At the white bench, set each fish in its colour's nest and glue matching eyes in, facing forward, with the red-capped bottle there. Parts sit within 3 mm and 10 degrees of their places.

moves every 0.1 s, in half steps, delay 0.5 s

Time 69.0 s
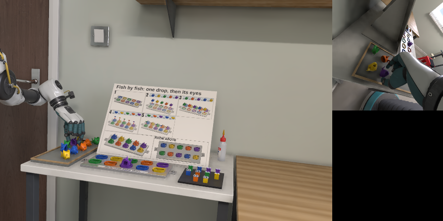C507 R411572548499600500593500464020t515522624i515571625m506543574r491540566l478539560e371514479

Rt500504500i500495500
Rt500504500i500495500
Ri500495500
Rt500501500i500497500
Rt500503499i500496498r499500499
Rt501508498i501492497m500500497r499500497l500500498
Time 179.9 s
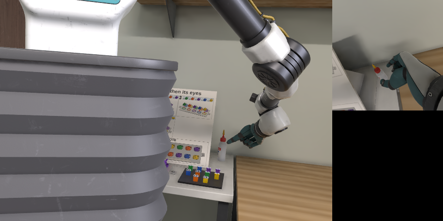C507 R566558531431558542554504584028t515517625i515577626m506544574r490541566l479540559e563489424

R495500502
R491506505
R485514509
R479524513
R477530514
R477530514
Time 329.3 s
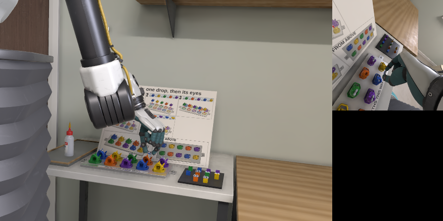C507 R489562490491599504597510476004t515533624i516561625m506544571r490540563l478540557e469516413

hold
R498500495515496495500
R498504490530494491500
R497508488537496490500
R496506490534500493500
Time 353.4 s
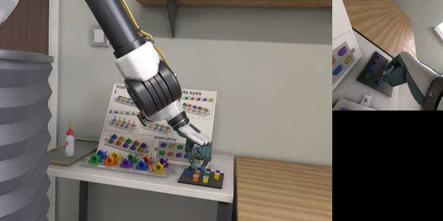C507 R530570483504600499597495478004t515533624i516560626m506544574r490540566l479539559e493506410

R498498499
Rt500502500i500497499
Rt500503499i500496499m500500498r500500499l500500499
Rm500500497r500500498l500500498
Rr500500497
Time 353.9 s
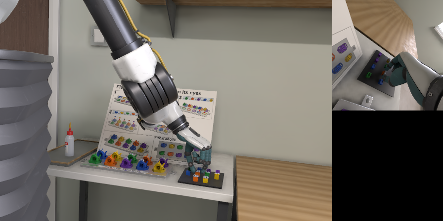C507 R530572483505600499597495478006t515532624i516561626m506544574r490540566l479539559e492507411

Rm500500498
Rt500503500
Rm500500499l501501499
hold
R498496499
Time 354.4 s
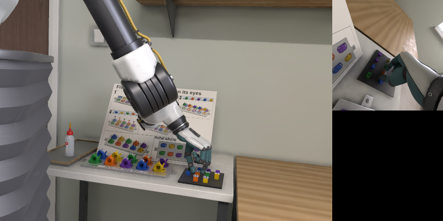C507 R530573483505600499597495478005t515532624i516560625m506544573r490540565l478539558e492507411

R498492499
R498488499
R497482501
R498478499
R500474500
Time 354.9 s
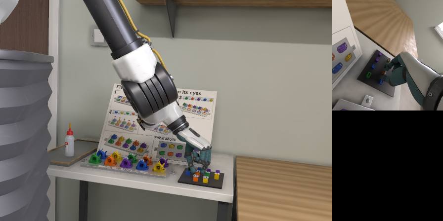C507 R530573483505600499597495478005t515532625i516560625m506544571r490540563l479540557e492507411

R500480500
R497488501
hold
hold
R498498499
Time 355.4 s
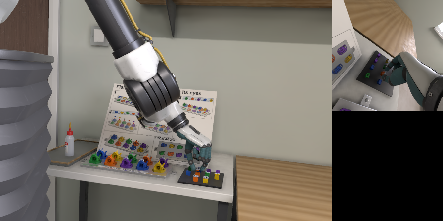C507 R530570483505600499597495478005t515532625i516560625m506544571r490540563l479540557e493506410

R496498500
R487494505
R474488515501500503500
R452484525502500505500
R432482536503502508500
R419482542504502510500
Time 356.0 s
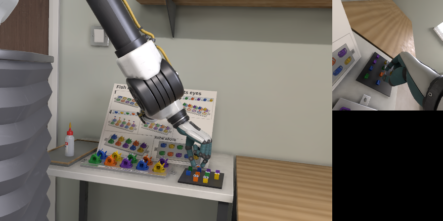C507 R530567483505600499597495478005t515532625i516560625m506544571r490540563l479540557e494505410

R414482544506500511500
R413484541505500513500
R414484539503500512500
R414486539503500514500
R417492537503500512500
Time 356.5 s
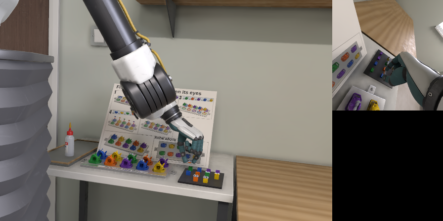C507 R524566487502600500597498478005t515532625i516560625m506544571r490540563l479540557e490508413

R431504529502500512500
R448514519
R472518510500500504500
R488516502499500502500
R498508499
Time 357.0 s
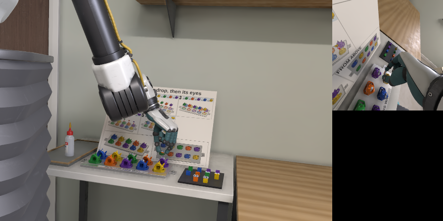C507 R502562498492600504597509477005t515532625i516560625m506544571r490540563l479540557e475512421

hold
hold
hold
R495500496514500493500
R495504491527500488500
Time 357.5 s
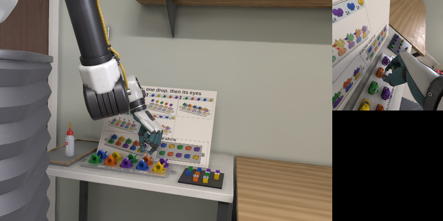C507 R488565503485599504596516477005t515532625i516560625m506544571r490540563l479540557e466513426

R493506486533500488500
R496504490533502490500
R497504492522502494500
R497504497
R499502502
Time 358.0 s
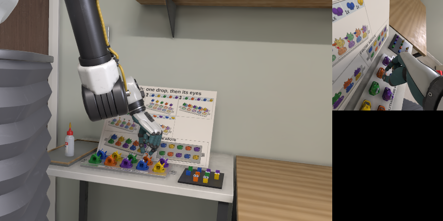C507 R488566504487599510597514478005t515532625i516560625m506544571r490540563l479540557e466514425

R499502502
R498500499
R499498497
R499496497496500498500
R498496499493500497500
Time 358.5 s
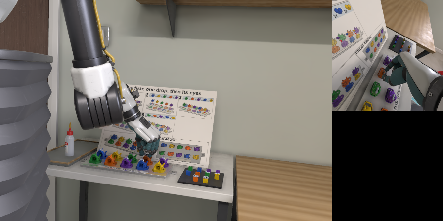C507 R488568502493596528597513480005t515532625i516560625m506544571r490540563l479540557e465517413

R497498503485500494500
R496500505480500491500
R497498507476500490500
R495498507476500490500
R497498503483500493500
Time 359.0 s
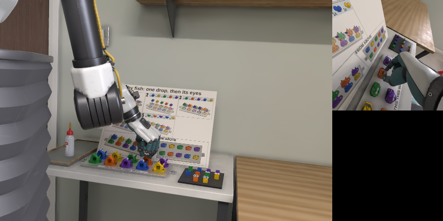C507 R488568502494596527597512480005t515532625i516560625m506544571r490540563l479540557e465517413

hold
hold
hold
R498496499
R498496499498500499500
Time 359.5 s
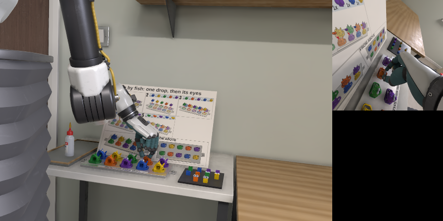C507 R488569503501600509598501478005t515532625i516560625m506544571r490540563l479540557e460516422

R497498503489500495500
R496498505482500492500i500498500
R496498505t500501500i500499500
R497498501494500498500t500499500i500501500
Rt500496500i500503500
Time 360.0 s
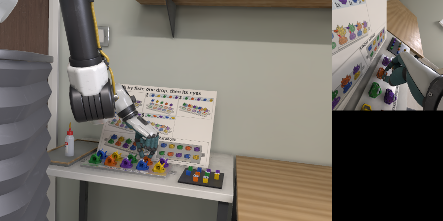C507 R488569503502600507598500478005t515532625i516560625m506544571r490540563l479540556e459515424

Rt500495500i500504500
hold
Rm500500501r500500501l500500501
Rm500500502r500500502l500500502
Rt501500500i500501500
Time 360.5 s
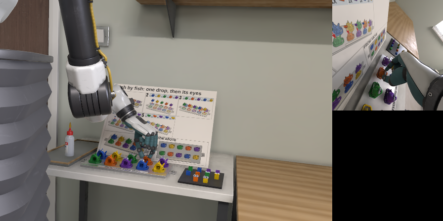C507 R487569503505600498598495479006t514531625i515561625m506544571r490540563l479540556e456514429

R498496499m500500502r500500502
Rl500499501
Rt500501500i499501500r500500501
Rm500500501
hold
R498494499
R498486499
R495476502500494504500t500489500i500511500
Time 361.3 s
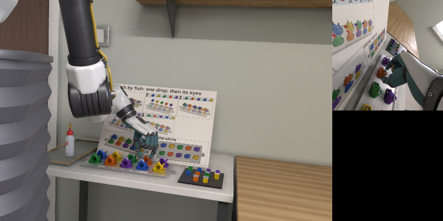C507 R487569503505600498598495479012t515528625i515566626m506544574r490540566l478539559e456514429

R491468505499484513500
R485468511498472521500
R474474515499460528500
R464482519500452530500
R457490519501450533500
R454494517504448532500
R452496516508446532500
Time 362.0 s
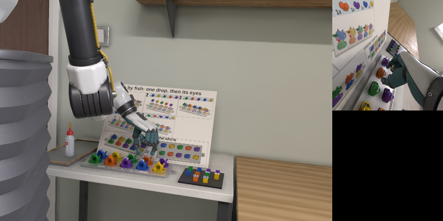C507 R486565504501600498599498483023t515521625i515574626m506544574r490540566l478539559e458514428

R448498515511446531500
R444498513513446530500
R443496511516448529500
R441496510518448529500
R440496509521450528500
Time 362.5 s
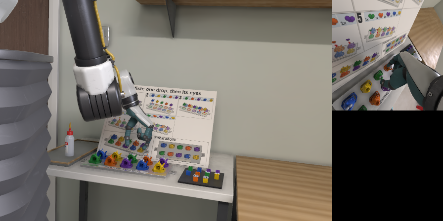C507 R477562509476597494594524523029t515517625i515577626m506544574r490540566l478539559e463515424

R438494508524452530500
R434492507528454531500
R433490504532458531500
R429488503536462533500
R426488501539468536500
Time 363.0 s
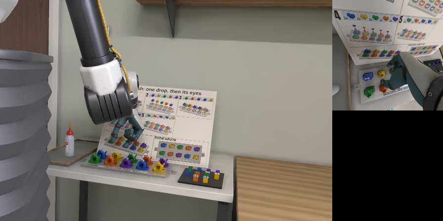C507 R462561512456589489564540566029t515517625i515577626m506544574r490540566l478539559e469515419

R426486501541474537500
R427488497540484539500
R436488497535492535500
R454492496524498525500
R472494499515500515500
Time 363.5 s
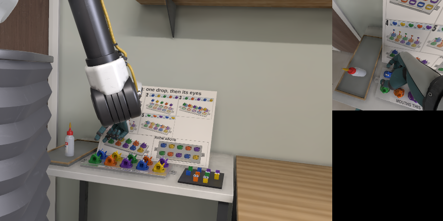C507 R445560514439578489522530593029t515517625i515577626m506544574r490540566l478539559e474514415

R487496499
hold
hold
R494504499
R487512499
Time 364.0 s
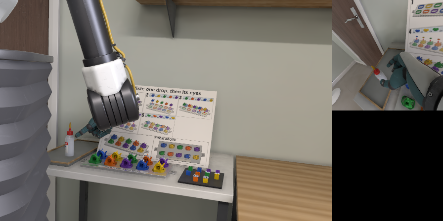C507 R428556514419559501503503600029t515517625i515577626m506544574r490540566l478539559e473515409

R480524500
R476532501
R473534502
R474530500
R480524500
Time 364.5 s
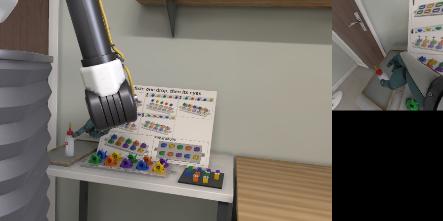C507 R426556514418557503503500600029t515517625i515577626m506544574r490540566l478539559e472516409

R487514501
hold
R496500498
hold
Rt500507500i500494500
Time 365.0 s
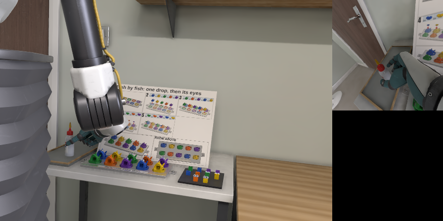C507 R421564514417556503503500600029t515517625i515577626m506544574r490540566l478539559e466517411

hold
Rt500507500i500494500
Rt500506500i500494500
Rt500505500i500494500
Rt500505500i500494500
Rt500501499i500498499
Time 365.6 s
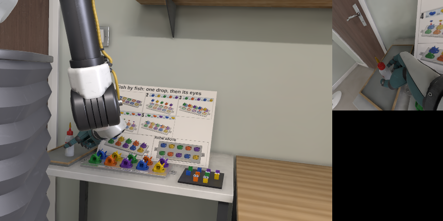C507 R419566514418557503503500600025t515520625i515574626m506544574r490540566l478539559e464517411

Rt500506498i501494498m500500499
Rt500510497i501490497m500500497r500500497l501500497
hold
Rt501510498m500500497r500500497
Rm500500497r500500497l501501498
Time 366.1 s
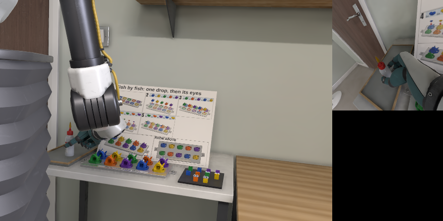C507 R419566514418557503503500600015t515526625i515568626m506544574r490540566l478539559e464517411

Rm500500497l501501498
Rm500500497r500500497l500500498
Rm500500497r500500497l500500498
R498496499
R498488499m500500497r500501497l500501498
R498480499499502502500
